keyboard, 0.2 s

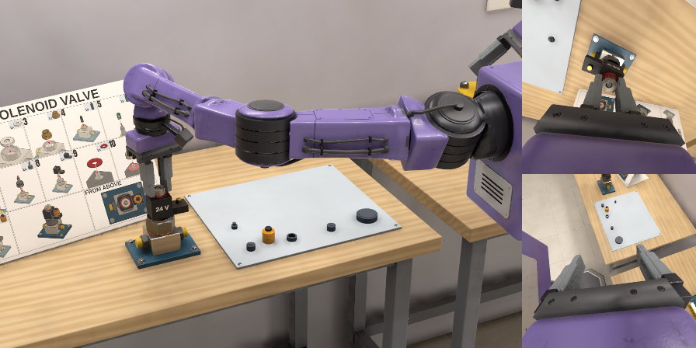R 420 609 1548, -74 67 -5, -18 -14 97, 94. L -215 796 1489, 0 100 1, -80 0 -60, 27. Base. Camera 1782, -1 46 89, 100 2 0

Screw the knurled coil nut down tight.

L> e16 x27
